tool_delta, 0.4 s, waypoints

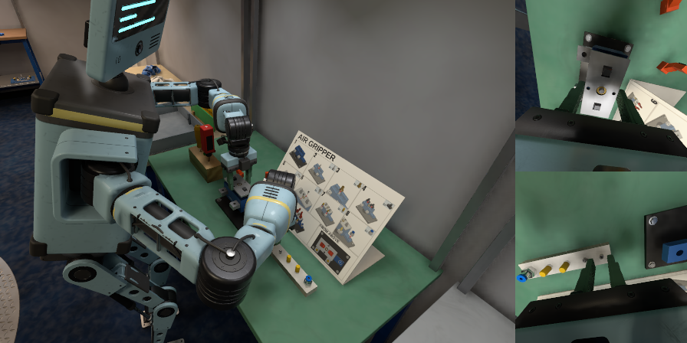R 72 670 587, -1 100 0, -55 -1 83, 23. L -42 608 772, 2 100 -4, 84 0 55, 58. Base. Camera 1578, 2 58 81, 100 -3 0

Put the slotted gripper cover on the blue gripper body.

R500501500500500502500 L500500500500505500490 B500501500
